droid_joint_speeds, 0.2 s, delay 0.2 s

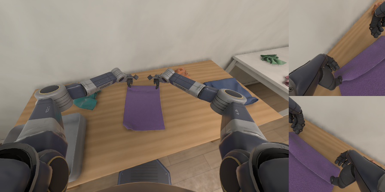R joints 24 71 -90 61 50 -47 45, 675 -97 853, 4 8 -100, 99 11 5, 42, tips 15 18 124, 21 75 126, 4 76 125, -13 77 122, -27 78 109. L joints 25 76 -97 60 56 -43 45, 679 114 853, 4 -7 -100, -99 12 -5, 24, tips 16 -30 123, 21 -68 125, 4 -71 125, -13 -73 122, -28 -75 109. Torso joints 571. Base. Head 0 52. Camera 110 0 1425, 62 0 -79, 0 -100 0

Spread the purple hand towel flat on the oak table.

[-0.02, -0.07, -0.04, -0.07, -0.04, 0.09, 0.02, 0.56, 0.000, 0.000, 0.000, 0.000, 0.000, 0.000, 0.000, 0.000, 0.000, 0.000, 0.000, 0.000, 0.000, 0.000, 0.000, -0.06, -0.08, -0.03, -0.11, -0.04, 0.07, -0.01, 0.62, 0.000, 0.000, 0.000, 0.000, 0.000, 0.000, 0.000, 0.000, 0.000, 0.000, 0.000, 0.000, 0.000, 0.000, 0.000, -0.002, 0.000, 0.000, 0.00, 0.00, 0.00]
